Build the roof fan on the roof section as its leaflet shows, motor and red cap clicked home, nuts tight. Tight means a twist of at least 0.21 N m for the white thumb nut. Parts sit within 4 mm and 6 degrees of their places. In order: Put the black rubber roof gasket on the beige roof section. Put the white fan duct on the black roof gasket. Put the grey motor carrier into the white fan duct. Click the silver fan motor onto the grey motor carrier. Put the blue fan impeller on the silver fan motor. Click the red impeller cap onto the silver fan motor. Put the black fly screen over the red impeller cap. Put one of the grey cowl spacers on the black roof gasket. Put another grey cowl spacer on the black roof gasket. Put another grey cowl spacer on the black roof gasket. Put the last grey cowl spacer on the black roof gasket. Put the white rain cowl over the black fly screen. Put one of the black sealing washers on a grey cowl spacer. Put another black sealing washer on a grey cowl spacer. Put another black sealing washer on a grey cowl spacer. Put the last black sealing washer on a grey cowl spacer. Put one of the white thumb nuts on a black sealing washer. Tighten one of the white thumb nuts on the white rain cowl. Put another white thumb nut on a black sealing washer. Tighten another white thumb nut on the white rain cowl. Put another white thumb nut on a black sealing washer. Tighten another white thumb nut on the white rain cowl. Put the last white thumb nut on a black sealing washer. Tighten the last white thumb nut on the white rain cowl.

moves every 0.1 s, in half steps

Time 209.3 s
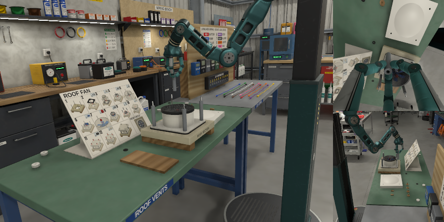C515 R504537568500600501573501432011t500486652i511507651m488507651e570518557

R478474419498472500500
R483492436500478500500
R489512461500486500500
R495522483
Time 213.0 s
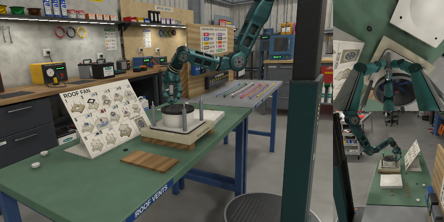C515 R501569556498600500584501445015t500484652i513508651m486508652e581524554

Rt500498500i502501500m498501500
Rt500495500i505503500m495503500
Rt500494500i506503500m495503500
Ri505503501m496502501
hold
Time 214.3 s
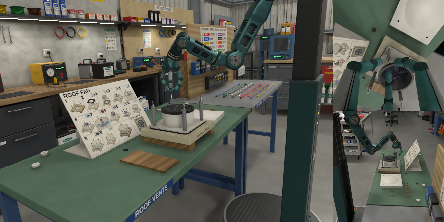C515 R501553557498600500583502445035t500474652i522513652m478513652e577522554

R502480531496516499500t500483500i515509500m485509500
R504492543496526499500t500482500i516509500m484509500
R506498556496532501500t500482500i517510500m484509500
R507502564494536501500t500482500i517510500m483510500
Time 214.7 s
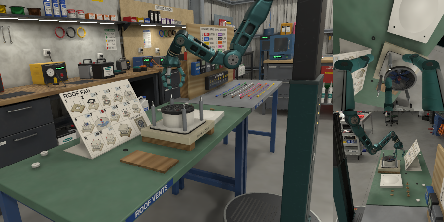C515 R502550567497600497570500429083t500449652i543525653m458524653e576522557

R510506567494538501500t500482500i517510500m483510500
R512508565493538503500t500482500i516509500m483510500
R515510564493536503500t500482500i516509499m484509499
R517510564493536503500t500482500i516509499m484509499
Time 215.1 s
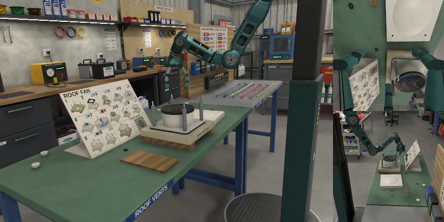C515 R505552582493599492547496412129t500426652i562536653m437536653e576522563

R519510562494536501500t500488501i513508500m487507500
R521510563494538501500t500492500
R521510563495538503500t500496500m497502500
R523510561495536503500t500499499
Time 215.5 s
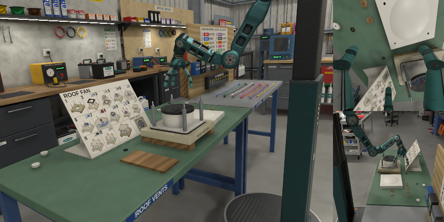C515 R509554596489599490520492402148t500415653i573542653m427542653e578522568

R528510558495536503500
R528510558495536503500
R530508558495536503500
R532508557493536505500
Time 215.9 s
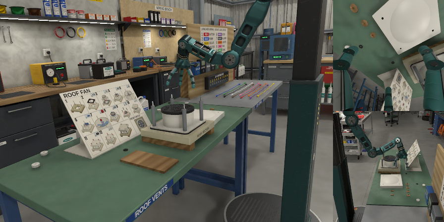C515 R516556608483598489493488401148t500416652i573542653m427542652e580523573

R533510555495538505500
R533510555495538503500
R537510554495536503500
R540508550495536505500
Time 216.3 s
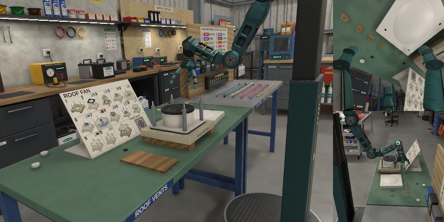C515 R522558619477597490469483406148t500416652i573542653m427542652e584523577

R540508548495536505500
R540510548495536503500
R542512548495536503500
R544510547497538506500
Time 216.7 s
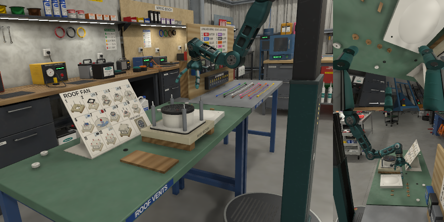C515 R532561631470595494442478421148t500416652i573542653m427542652e587523581

R547508543497538506500
R547508543497536506500
R547510541495536505500
R550510540495536505500
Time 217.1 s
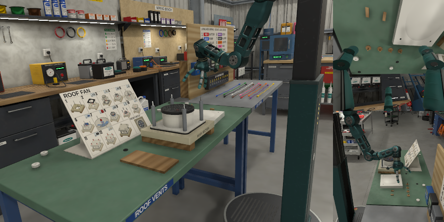C515 R543563641465594500424472442148t500416652i573542653m427542652e592524584

R550510538497536506500
R550510536497536506500
R553510532497538506500
R553510532497538506500
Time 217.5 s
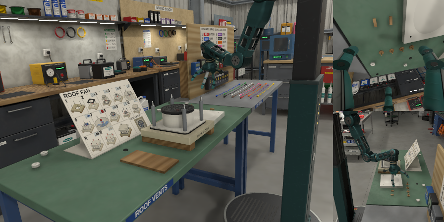C515 R554565649462592508412467466148t500416652i573542653m427542652e596525586

R553508530497536506500
R556508529497536506500
R556510527499536506500
R556510525499536506500
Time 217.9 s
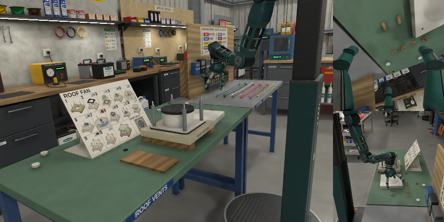C515 R566567655461590518408462492148t500416652i573542653m427542652e601526587

R557510523499538506500
R557510523499538506500
R557510521497536506500
R558508517497536506500
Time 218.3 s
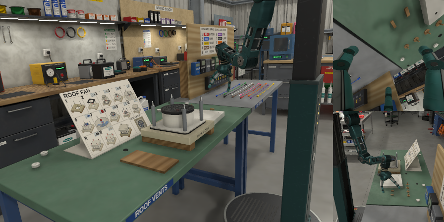C515 R579569660463589527411457519148t500416652i573542653m427542652e606526587

R558510515499536506500
R559510513501536508500
R561510511501538508500
R559508509499538506500
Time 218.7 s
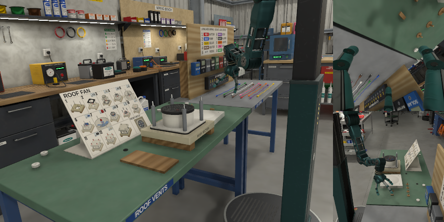C515 R593571663467587537423452543148t500416652i573542653m427542652e610527586

R559508509499536506500
R560510507499536506500
R560510505501538506500
R559510501501538506500
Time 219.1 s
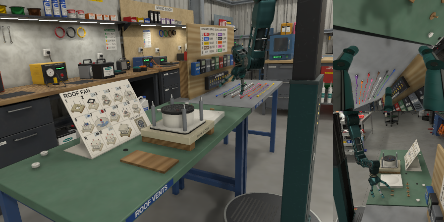C515 R606573665474585545441449562148t500416652i573542653m427542652e614528585

R559510499501536506500
R559510499501536506500
R560510497501536506500
R558510494501536506500
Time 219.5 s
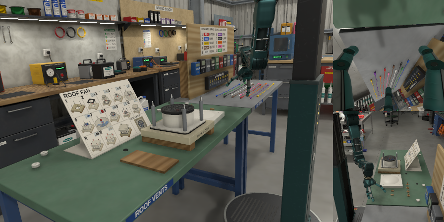C515 R620576664483584552463446575148t500416652i573542653m427542652e618528583

R558510492501538506500
R558508492503538507500
R555508490503534507500
R549508489501530506500
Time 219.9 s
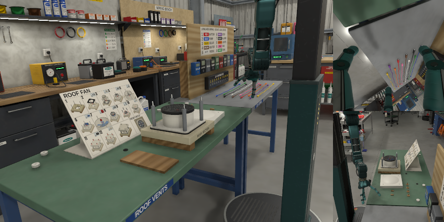C515 R632577662493582556487443581148t500416652i573542653m427542652e620529580

R536506492501524504500
R525504496502516502500
R513502498500508500500
hold
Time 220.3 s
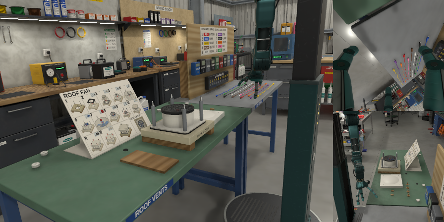C515 R637578662498582557497443582148t500416652i573542653m427542652e622529580

hold
hold
R500494500
R500488500e500490500
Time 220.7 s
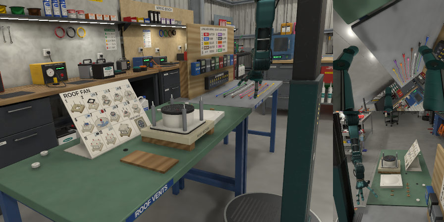C515 R637577662498582557497443582148t500416652i573542653m427542652e622529580

R500490500e500486498
hold
hold
hold
hold
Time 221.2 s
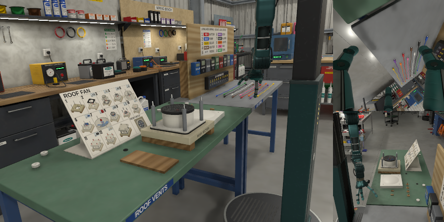C515 R637577662498582557497443582148t500416652i573542653m427542652e621527580

B497500500
B488500500
B474500500
B460500500
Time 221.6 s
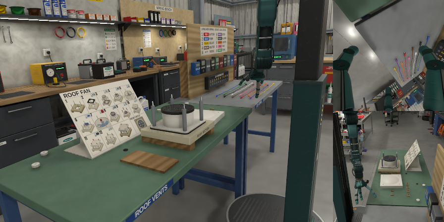C515 R640577659499582557496443582148t500416652i573542653m427542652e626527576

B450500500
B443500501
B441500501
B442500501
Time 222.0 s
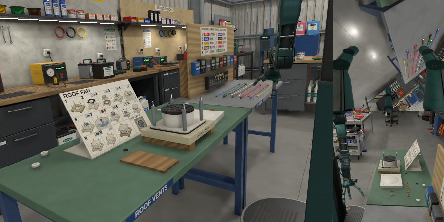C515 R661576644498582557496443582148t500416652i573542653m427542652e645527562

B449500501
B458500500
B470500500
B484500500
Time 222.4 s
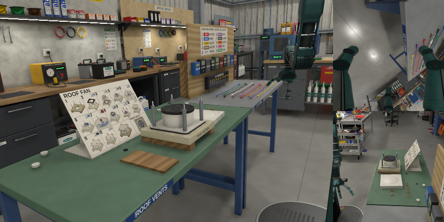C515 R676576634498582557496443582148t500416652i573542653m427542652e661527551

B497500503
B503500510
B505500520
B506500531
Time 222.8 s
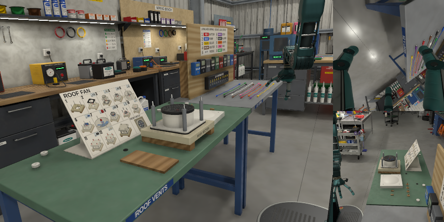C515 R674577633497582557495443582148t500416652i573542653m427542652e660527551

B507500540
R501498496 B508500549
B510501557
R496500501 B512501563
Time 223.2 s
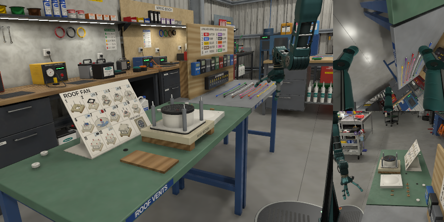C515 R653576634488582556482443580148t500416652i573542653m427542652e652527551

B513501568
B513501573
B514501577
B514501578
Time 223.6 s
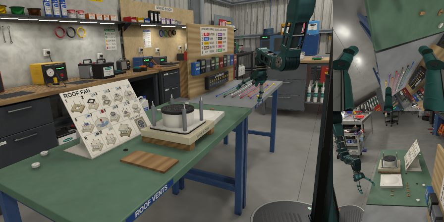C515 R623577630476582552465443574148t500416652i573542653m427542652e640527548

R500500498 B515501579
B515501578
B514501577
B513501575
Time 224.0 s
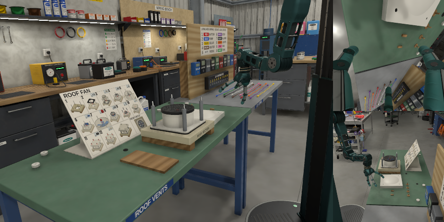C515 R595577620466582546450443565148t500416652i573542653m427542652e629527543

B513501570
B512501564
B510501557
B509501550
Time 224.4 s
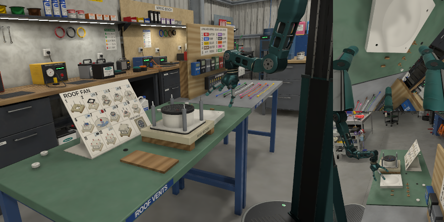C515 R571577604457582538437443553148t500416652i573542653m427542652e620527536

B508501541
B506501532
R502500502 B504500523
B502500513
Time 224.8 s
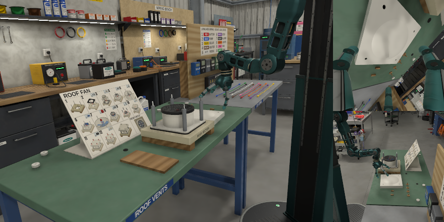C515 R559577592453582532431443545148t500416652i573542653m427542652e616527532

hold
hold
R503506492
R505516485500500502500
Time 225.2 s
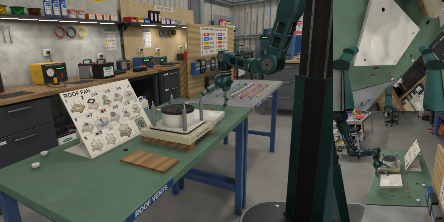C515 R558577591452582531431443545148t500416652i573542653m427542652e616527531

R502526488
R501532494
R500530498
R500524500
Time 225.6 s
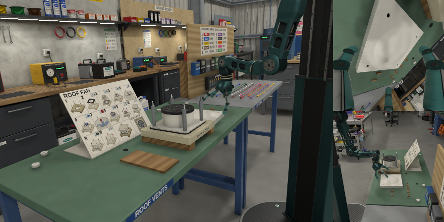C515 R559583590452582531432442545148t500416652i573542653m427542652e618528530

hold
R500502500
hold
hold
R498518502
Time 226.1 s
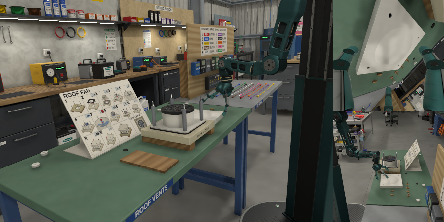C515 R559585590452582531432442545148t500416652i573542653m427542652e618528530

R495534505500502500500
R493534507
R488528508
R477516516
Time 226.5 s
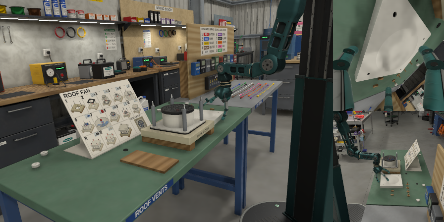C515 R557592591452582532432442545148t500416652i573542653m427542652e616527531

R467506524
R465502524
R467502522t500501502
R479502514t500502502
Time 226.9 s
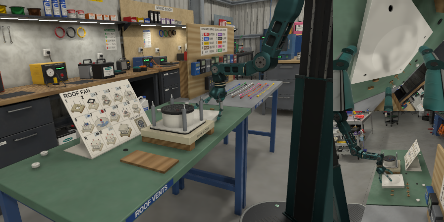C515 R550592596453582531432443546148t500413651i573542653m427542652e610524538

Rt500503502
hold
Rt500504501
hold
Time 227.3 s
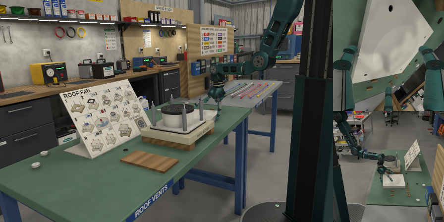C515 R550592596453583531431444546148t500414652i573542653m427542652e609524539

R495502503t500504501
R491502506
R488502508
R489502506
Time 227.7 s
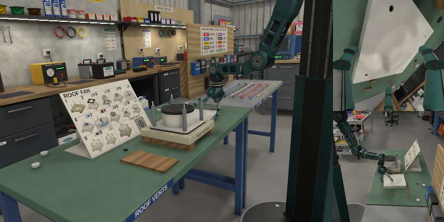C515 R548592597453582531431443546148t500416653i573542653m427542652e608523540

R489502506
R489502506
R486504508
R486504510
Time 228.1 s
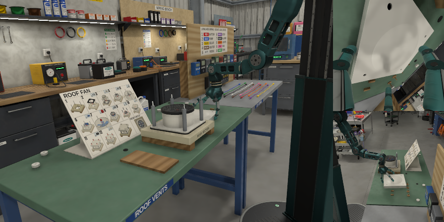C515 R547592598453583531431444546148t500412651i573542653m427542652e606522541

R484504509503500505500t500507503
R484504511t500509504
R498502502500500500500t500511504
Rt500513505
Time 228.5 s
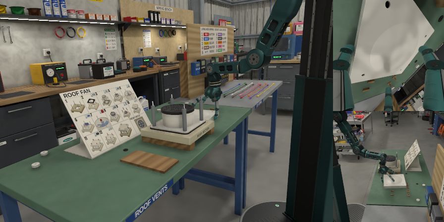C515 R546593599454584530430445546148t500410650i573542653m427542652e604521543

Rt500512504
R497498504t500511504
Rt500512504
hold
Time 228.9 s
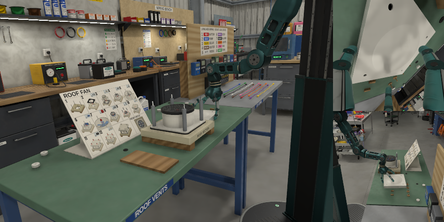C515 R547593598455584530430446547148t500415652i573542653m427542652e605522542

R493500507503498505500
R495500507505488507500
R496496509508480512500t500511503
R498486510511486516500
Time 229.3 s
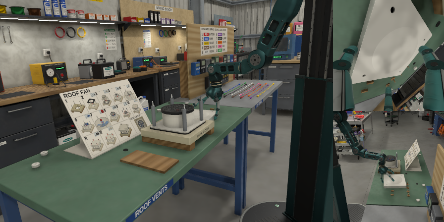C515 R547592597451583527428444541148t500415652i573542653m427542652e606522542

R501472508512494521500
R503464505516498525500
R508462503519498532500t500514504
R510462500522498535500
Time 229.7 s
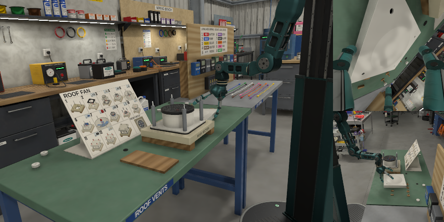C515 R549586597438572532437430535148t500413651i573542653m427542652e615527534

R510462500522500535500t500515505
R508466501522500535500
R510468502522500535500t500514505
R510468502522500535500
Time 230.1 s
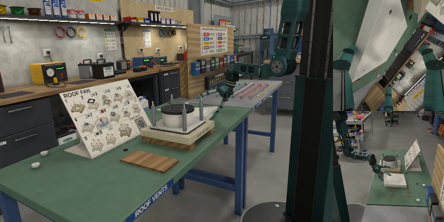C515 R553580595425552540454415526148t500415652i573542653m427542652e625530522

R508470501520500534500t500511502i497499500m503498500
R505476505517500528500t500506502i496497502m505497502
R501486508515500519500t500509503i489494504m511494504
R499492508513500517500t500516504i481489505m518489505
